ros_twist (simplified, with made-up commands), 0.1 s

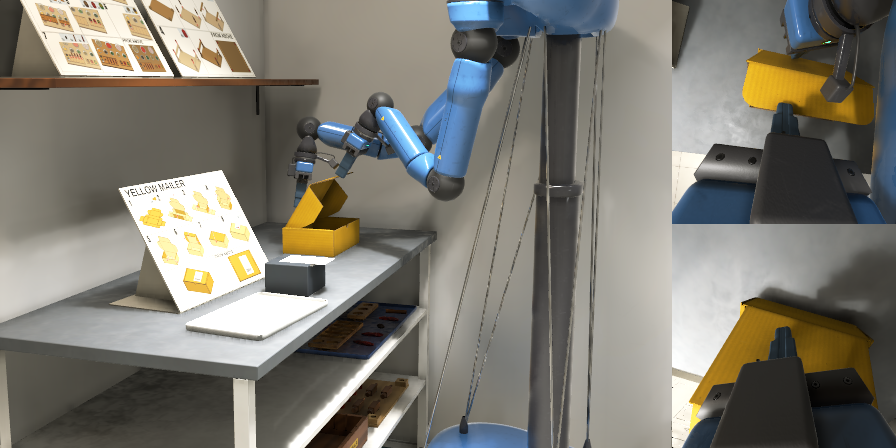R 622 28 136, 9 17 -98, 41 -90 -12, 0. L 484 40 235, 51 0 -86, 0 -100 0, 0. Base. Camera -305 2364 492, 32 -93 -16, -94 -33 0

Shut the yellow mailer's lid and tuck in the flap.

right_twist: {linear: {x: 0.000, y: -0.006, z: -0.028}, angular: {x: 0.00, y: 0.00, z: 0.00}}
right_gripper: {position: 0.000}
left_twist: {linear: {x: -0.032, y: 0.001, z: -0.060}, angular: {x: -0.01, y: -0.10, z: -0.05}}
left_gripper: {position: 0.000}
cmd_vel: {linear: {x: 0.000, y: 0.000}, angular: {z: 0.00}}
